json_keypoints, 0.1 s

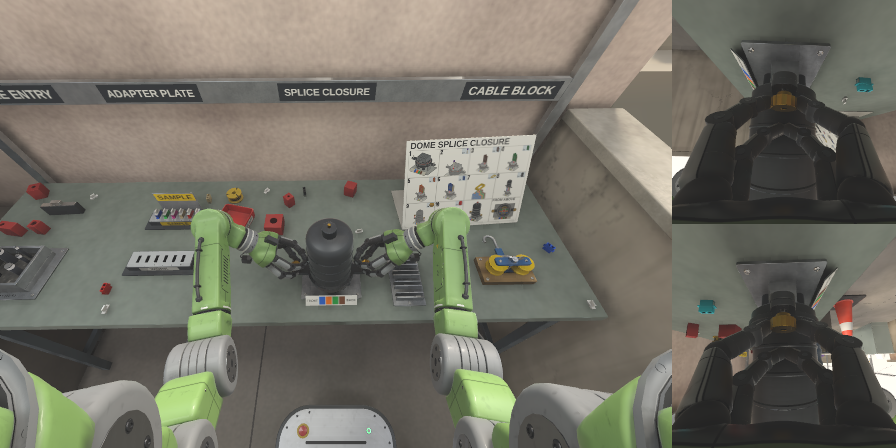R 509 -73 912, -2 76 -65, -100 -2 1, 21, tips 18 -19 146, 18 18 147, -18 6 146, -18 -5 146. L 507 102 907, 0 -74 -68, 100 1 -1, 21, tips 19 18 145, 18 -19 147, -18 -5 146, -18 6 146. Base. Head 0 52. Camera 108 0 1600, 61 0 -79, 0 -100 0
{"right": {"points": [511.6, -164.5, 989.8, 529.7, -72.8, 911.8, 488.6, -73.5, 912.2], "thumb": [18.4, -18.6, 146.4], "index": [18.4, 18.5, 146.5], "middle": [-18.4, 6.2, 145.8], "ring": [-18.4, -4.9, 145.6]}, "left": {"points": [507.0, 190.0, 988.1, 527.8, 102.0, 906.5, 486.5, 101.4, 907.1], "thumb": [18.7, 18.3, 145.4], "index": [18.4, -19.0, 146.6], "middle": [-18.4, -5.3, 145.9], "ring": [-18.4, 5.8, 145.7]}, "base": [0.0, 0.0, 0.000], "head": [0.000, 0.909]}

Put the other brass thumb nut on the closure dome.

{"right": {"points": [511.7, -164.4, 987.1, 522.0, -72.8, 909.2, 496.3, -73.3, 909.4], "thumb": [18.4, -9.9, 143.4], "index": [19.4, 4.8, 142.0], "middle": [-18.4, -6.0, 140.5], "ring": [-18.4, 7.1, 139.6]}, "left": {"points": [506.8, 189.6, 986.6, 520.0, 101.4, 905.2, 493.7, 101.1, 905.6], "thumb": [19.0, 10.6, 142.7], "index": [17.4, -5.5, 141.8], "middle": [-18.4, 7.3, 139.8], "ring": [-18.4, -5.9, 140.1]}, "base": [0.0, 0.1, 0.000]}
